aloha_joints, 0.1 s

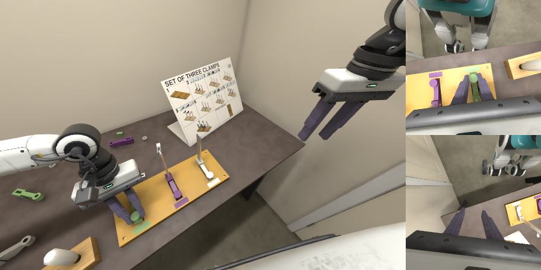R joints 111 80 -85 119 -74 110 -130, 338 -370 1068, 0 0 -100, 15 99 0, 50. L joints 88 47 -100 120 -79 80 -89, 305 148 886, -28 -10 -96, -33 94 0, 26. Torso joints 368. Base. Camera 148 -18 1338, 68 -15 -72, -22 -97 0
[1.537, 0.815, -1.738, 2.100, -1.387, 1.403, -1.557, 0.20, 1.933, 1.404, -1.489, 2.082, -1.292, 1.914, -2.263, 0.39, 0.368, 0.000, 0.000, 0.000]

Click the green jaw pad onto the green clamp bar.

[1.514, 0.812, -1.751, 2.083, -1.409, 1.388, -1.569, 0.00, 1.930, 1.396, -1.491, 2.076, -1.294, 1.913, -2.262, 0.39, 0.368, 0.000, 0.000, 0.000]
